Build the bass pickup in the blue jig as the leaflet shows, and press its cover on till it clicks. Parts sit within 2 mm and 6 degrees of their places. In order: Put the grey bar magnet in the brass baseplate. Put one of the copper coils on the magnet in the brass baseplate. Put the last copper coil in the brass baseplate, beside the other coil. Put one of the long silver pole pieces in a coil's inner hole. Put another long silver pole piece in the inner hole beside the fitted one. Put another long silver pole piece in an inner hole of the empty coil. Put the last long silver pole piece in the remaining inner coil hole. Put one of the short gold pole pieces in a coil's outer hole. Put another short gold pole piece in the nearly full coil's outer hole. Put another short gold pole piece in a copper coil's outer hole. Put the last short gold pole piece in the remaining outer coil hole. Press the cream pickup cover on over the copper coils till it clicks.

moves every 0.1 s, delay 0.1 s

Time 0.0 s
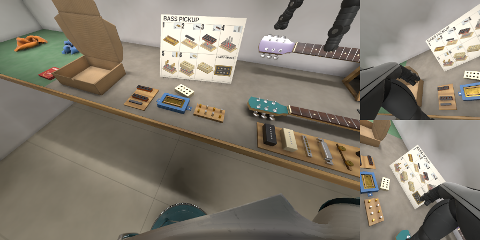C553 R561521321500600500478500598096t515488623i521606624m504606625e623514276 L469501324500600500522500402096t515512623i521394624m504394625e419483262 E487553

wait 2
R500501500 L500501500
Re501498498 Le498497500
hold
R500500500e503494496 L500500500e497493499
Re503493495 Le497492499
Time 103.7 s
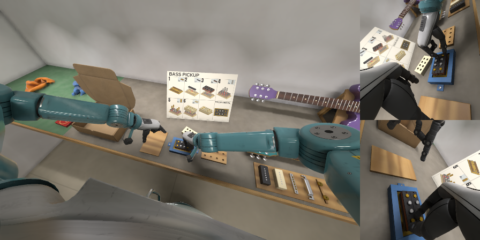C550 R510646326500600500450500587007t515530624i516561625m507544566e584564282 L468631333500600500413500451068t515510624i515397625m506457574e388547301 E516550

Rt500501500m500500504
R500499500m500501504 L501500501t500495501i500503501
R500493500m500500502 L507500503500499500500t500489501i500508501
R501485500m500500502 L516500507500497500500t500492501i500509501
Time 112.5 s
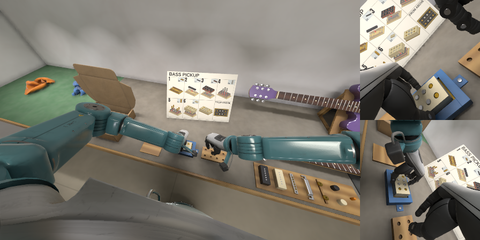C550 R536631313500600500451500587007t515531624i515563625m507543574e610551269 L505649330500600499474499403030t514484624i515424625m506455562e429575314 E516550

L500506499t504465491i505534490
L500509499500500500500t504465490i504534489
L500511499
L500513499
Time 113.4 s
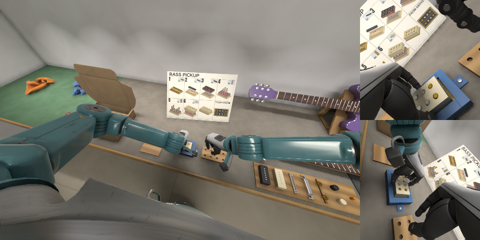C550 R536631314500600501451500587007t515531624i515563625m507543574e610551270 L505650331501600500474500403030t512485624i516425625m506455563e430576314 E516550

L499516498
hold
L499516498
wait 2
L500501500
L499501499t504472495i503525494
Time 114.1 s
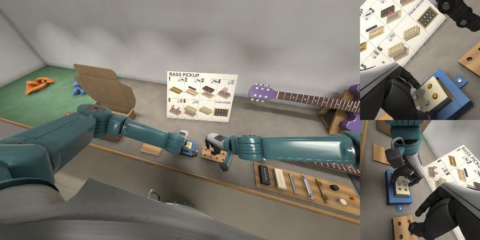C550 R536631314500600500451500587007t515531624i515563625m507543574e610551270 L505650331500600499474499403030t513485624i516425625m506455563e430576314 E516550

Lt500491499i500509499
Lt499500500i499500500
Lt499501500i500499500
Lt500502500i501499500
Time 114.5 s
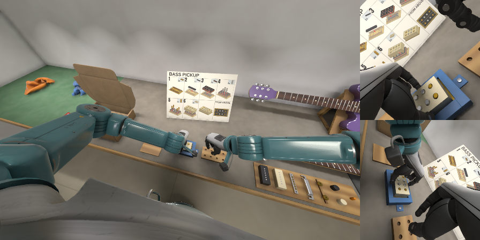C550 R536631314500600500451500587007t515531624i515563625m507543574e610551270 L505650331500600499474499403033t512487624i515423625m506455563e429577313 E516550

L499501499500500500500t500502500i500499500
Lt500505500i500495500m500500502
Lt502508500i500489500m500501505
L500501500t502506500i500488500m500500506
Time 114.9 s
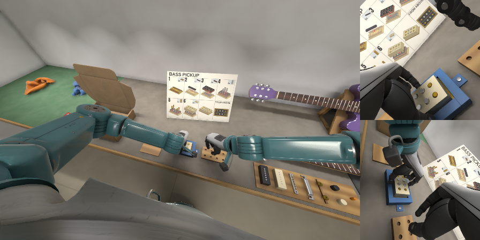C550 R536631313500600500451500587007t515531624i515563625m507543574e610551270 L505650330500600499474499403041t513492624i515418625m506456565e429577313 E516550

Lt502503500i500489500m500500506
Li499493500m500500505
Lt501500500i499500500m500501504
L501499500i500504500m500501503
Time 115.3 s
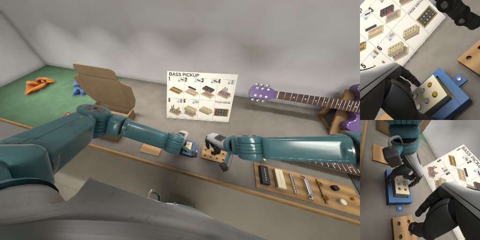C550 R536631313500600500451500587007t515531624i515563625m507543574e610551269 L505650330500600499474499403049t515495624i515407625m506456572e429577313 E516550

L501493501
L500484501m500500501
L495472501
L488463500e485480507
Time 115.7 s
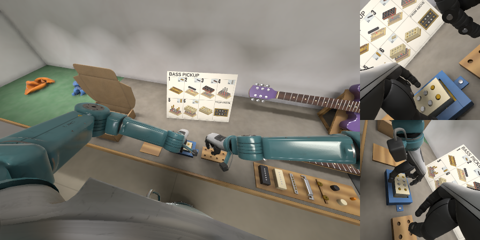C550 R536631313500600500451500587007t515531624i515563625m507543574e610551269 L504644330500600499474499403046t515495624i515411625m506457574e427574314 E516550

L474468495e472479503
L460477491e460482495
L454484489e455484488
L456486490e457484485
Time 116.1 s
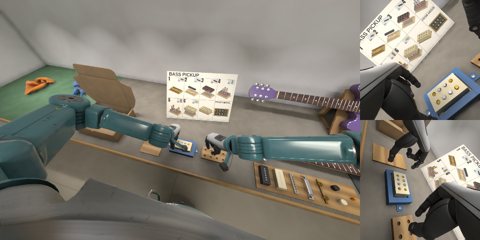C550 R536631313500600500451500587007t515531624i515563625m507543574e610551269 L490633327500600499474500403046t515495624i515411625m506457574e412566313 E516550

L468490492
L480494495
L490498498
hold
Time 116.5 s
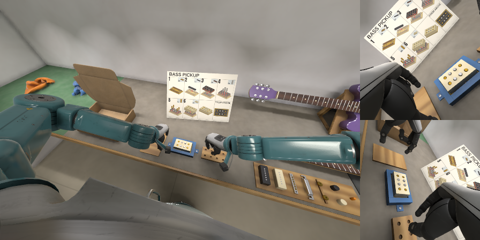C550 R536631313500600500451500587007t515531624i515563625m507543574e610551270 L480630325500600499474499403046t515495624i515411625m506457574e402562308 E516550

L500500500
hold
hold
hold
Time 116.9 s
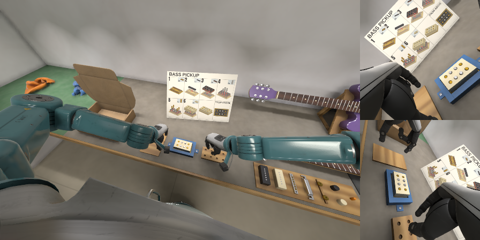C550 R536631313500600500451500587007t515531624i515563625m507543574e610551270 L480630325500600499474499403046t515495624i515411625m506457574e402562308 E516550

hold
hold
hold
hold
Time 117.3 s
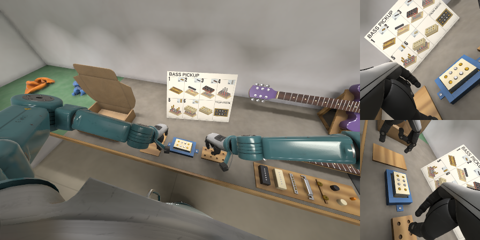C550 R536631313500600500451500587007t515531624i515563625m507543574e610551270 L480630325500600499474499403046t515495624i515411625m506457574e402562308 E516550

done
